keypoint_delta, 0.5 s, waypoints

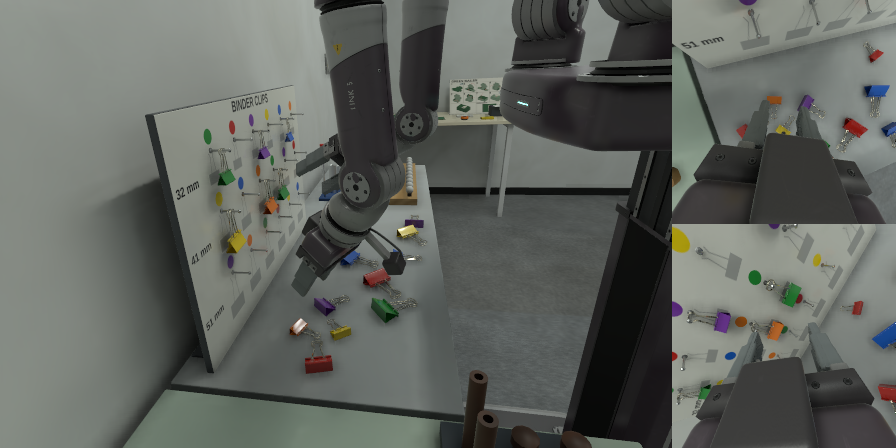R -52 202 720, -81 48 33, 58 66 47, 67. L -56 313 523, -42 83 37, 60 -6 80, 41. Base. Camera 425, -2 39 92, 100 5 0

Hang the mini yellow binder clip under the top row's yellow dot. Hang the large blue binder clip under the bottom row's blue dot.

R512536515538537578535552435 L504527507594538436560532474 B500500500
